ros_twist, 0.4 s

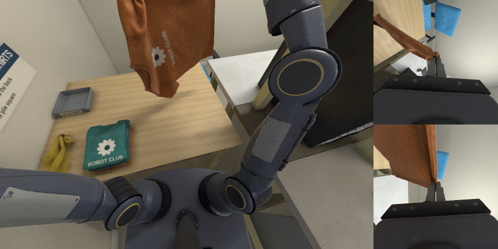R 650 -141 497, 83 16 -54, 46 36 81, 3. L 487 116 515, 76 -34 -55, 60 8 79, 3. Base. Head -5 58. Camera 41 -6 586, 53 -5 -85, -9 -100 0

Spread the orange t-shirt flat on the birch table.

right_twist: {linear: {x: -0.066, y: -0.096, z: 0.057}, angular: {x: 0.39, y: -0.09, z: -0.25}}
right_gripper: {position: 0.000}
left_twist: {linear: {x: 0.134, y: 0.012, z: 0.066}, angular: {x: -0.02, y: -0.24, z: -0.04}}
left_gripper: {position: 0.000}
cmd_vel: {linear: {x: 0.000, y: 0.000}, angular: {z: 0.000}}
head: {pan: 0.00, tilt: 0.00}
